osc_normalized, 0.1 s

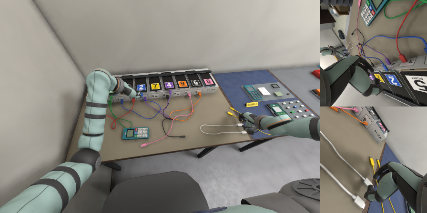R 366 -507 778, -2 -10 -99, 99 -14 -1, 13, tips 14 22 91, 14 57 92, 5 37 62. L 584 44 894, 80 -27 -53, 54 71 46, 12, tips 14 -22 91, 14 -57 92, 5 -37 62. Base. Head -9 46. Camera 151 -14 1332, 57 -10 -81, -15 -99 2

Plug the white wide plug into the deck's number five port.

[0.002, 0.006, -0.030, 0.000, 0.000, 0.000, 0.68, 0.000, 0.000, 0.000, 0.000, 0.000, 0.000, 0.000, 0.000, 0.000, 0.000, 0.000, 0.000, 0.000, 0.000, 0.000, 0.69, 0.000, 0.000, 0.000, 0.000, 0.000, 0.000, 0.000, 0.000, 0.000, 0.000, 0.000, 0.000, 0.000, 0.000]
